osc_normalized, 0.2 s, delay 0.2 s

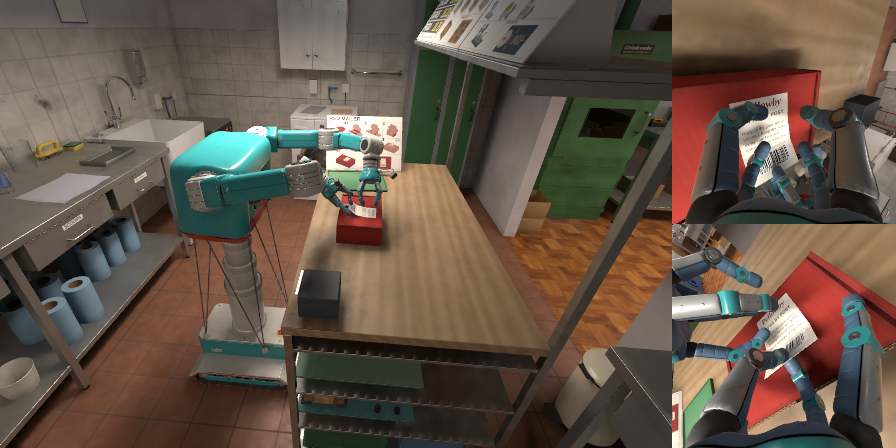R 483 -20 113, 79 -1 -61, -61 2 -79, 0, tips 0 -2 121, 79 0 120, 0 9 121, -80 0 120. L 554 -26 125, 2 -56 -83, 68 -60 42, 50, tips 0 32 123, 32 0 123, 0 -32 123, -32 0 123. Base. Camera 507 -1117 688, -6 85 -52, 100 8 3

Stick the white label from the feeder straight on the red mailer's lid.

[0.000, 0.000, -0.003, -0.001, 0.010, -0.002, 1.00, 0.000, 0.009, -0.003, 0.000, 0.000, 0.000, 0.000, 0.005, 0.006, 0.000, 0.000, 0.000, 0.000, 0.000, 0.000, 0.000, 0.000, 0.000, 0.21, 0.000, 0.000, 0.000, 0.000, 0.000, 0.000, 0.000, 0.000, 0.000, 0.000, 0.000, 0.000, 0.000, 0.000, 0.000]
